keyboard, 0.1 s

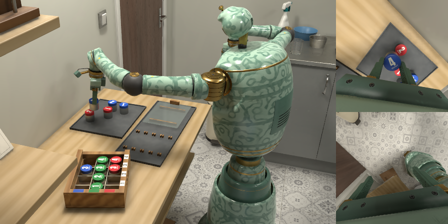R 366 829 2059, 0 100 0, 72 0 -70, 110. L -341 835 1635, -13 99 -2, -16 0 99, 43. Base. Camera 1820, 0 48 88, 100 -1 0

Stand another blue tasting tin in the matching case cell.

L> d2 f1 s26 e4 x10
